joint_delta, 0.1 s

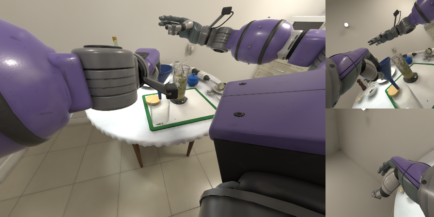R joints 102 122 -69 101 33 34 155, 432 -509 1143, 64 76 7, 74 -64 18, 60, tips 15 9 124, 24 84 126, 6 84 125, -10 40 66. L joints 146 -7 -92 106 29 -44 89, 368 -345 1010, 24 -58 -78, -31 72 -63, 0, tips 15 -40 124, 21 -53 125, 4 -53 126, -12 -58 121. Torso joints 265. Camera 173 -72 1157, 41 -66 -64, -85 -53 0

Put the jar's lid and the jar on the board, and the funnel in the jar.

R500500500500500500500501t500501500i500500500m500500500r500500499 L481497495509460485506500t500487495i499508496m499504498r499500500
